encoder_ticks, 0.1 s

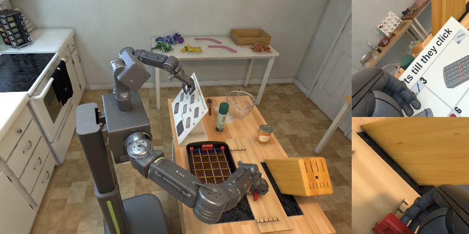R joints 95 64 -114 96 60 -48 58, 570 -359 964, -6 0 -100, 98 -18 -6, 8, tips 13 30 104, 20 51 105, 5 50 105, -8 34 50, -18 33 45. L joints 141 74 -124 130 89 -58 33, 442 227 1173, 5 -3 -100, -90 43 -6, 9, tips 13 -29 104, 20 -50 106, 5 -50 105, -8 -33 55, -18 -33 50. Torso joints 781. Base. Camera -1 -769 1894, 27 72 -64, 94 -33 3
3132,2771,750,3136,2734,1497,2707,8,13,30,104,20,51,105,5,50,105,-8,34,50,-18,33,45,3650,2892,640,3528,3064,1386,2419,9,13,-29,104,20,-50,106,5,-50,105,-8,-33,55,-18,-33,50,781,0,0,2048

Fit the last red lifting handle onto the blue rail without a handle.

3150,2778,758,3148,2749,1475,2694,0,14,45,98,18,43,102,5,42,101,-8,34,49,-18,33,44,3651,2893,640,3529,3064,1386,2419,9,13,-28,104,20,-50,106,5,-50,105,-8,-34,55,-18,-33,49,781,0,0,2048
